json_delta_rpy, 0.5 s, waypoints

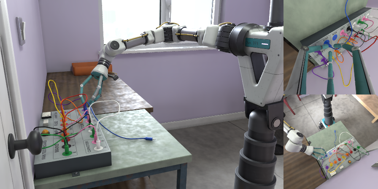R 649 -411 102, 47 51 -72, 55 47 69, 22, tips 0 -16 200, 16 9 200, -17 8 200. Base. Camera 767 720 474, -31 -91 -29, -95 32 -1

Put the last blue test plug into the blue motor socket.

{"arm": {"position": {"x": -19.5, "y": 24.8, "z": 175.0}, "rotation": {"roll": -5.3, "pitch": 25.0, "yaw": -17.0}, "grip": 0.12, "thumb": {"thumb_x": 0.0, "thumb_y": -0.2, "thumb_z": 0.1}, "index": {"index_x": -0.2, "index_y": 0.1, "index_z": -0.1}, "middle": {"middle_x": 1.3, "middle_y": 1.0, "middle_z": 0.1}}, "base": {"forward": -0.1, "left": 0.1, "turn_left": 0.0}}
